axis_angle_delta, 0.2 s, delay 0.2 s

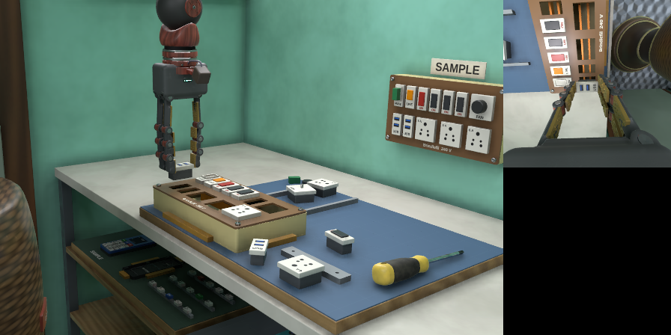R 436 252 120, 0 1 -100, -92 -39 -1, 47. Camera 304 -818 380, 24 94 -25, 97 -24 2

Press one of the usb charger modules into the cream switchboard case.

position: -0.1 -0.1 -1.7; rotation: -0.74 -0.15 0.65 0.7; gripper: 3.8
